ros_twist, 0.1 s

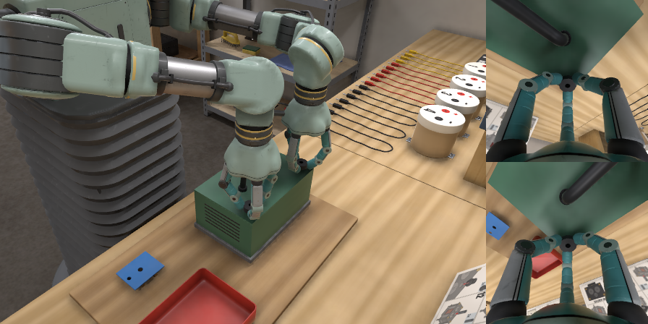R 555 -37 142, 0 0 -100, 94 34 0, 20, tips 0 -18 146, 18 9 146, -14 9 146. L 552 136 141, 0 0 -100, -90 43 0, 20, tips 0 18 146, 14 -9 146, -18 -9 146. Base. Camera 869 -458 632, -50 63 -60, 77 63 2

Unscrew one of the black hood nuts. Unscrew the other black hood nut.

right_twist: {linear: {x: 0.000, y: 0.000, z: 0.000}, angular: {x: 0.00, y: 0.01, z: 0.08}}
right_gripper: {position: 0.005}
right_thumb: {thumb_x: 0.000, thumb_y: -0.054, thumb_z: 0.030}
right_index: {index_x: 0.067, index_y: 0.048, index_z: 0.050}
right_middle: {middle_x: -0.077, middle_y: 0.023, middle_z: 0.049}
left_twist: {linear: {x: 0.000, y: 0.000, z: 0.000}, angular: {x: 0.01, y: -0.03, z: 0.07}}
left_gripper: {position: 0.005}
left_thumb: {thumb_x: 0.000, thumb_y: 0.053, thumb_z: 0.030}
left_index: {index_x: 0.079, index_y: -0.025, index_z: 0.045}
left_middle: {middle_x: -0.072, middle_y: -0.048, middle_z: 0.051}
cmd_vel: {linear: {x: 0.000, y: 0.000}, angular: {z: 0.00}}
